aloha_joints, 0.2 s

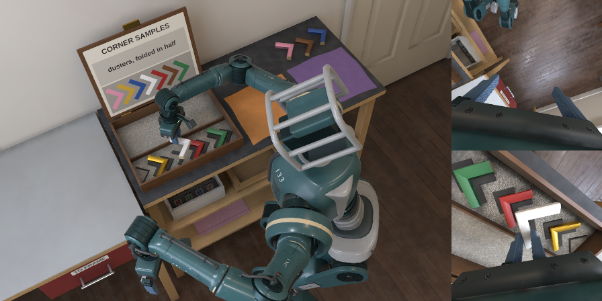R joints 85 34 -74 87 86 -102 59, 515 -163 79, 0 2 -100, 13 99 2, 17. L joints -11 129 30 89 129 -103 18, 386 388 306, 0 0 -100, 0 100 0, 110. Torso joints 263. Base. Camera 39 806 1521, 17 -54 -83, -98 -19 -8
[-0.193, 2.254, 0.523, 1.554, 2.255, -1.797, 0.316, 1.00, 1.487, 0.585, -1.289, 1.512, 1.494, -1.788, 1.035, 0.15, 0.263, 0.000, 0.000, 0.000]

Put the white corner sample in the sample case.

[-0.193, 2.254, 0.523, 1.554, 2.255, -1.797, 0.316, 1.00, 1.452, 0.582, -1.314, 1.520, 1.447, -1.758, 1.038, 0.08, 0.263, 0.000, 0.000, 0.000]
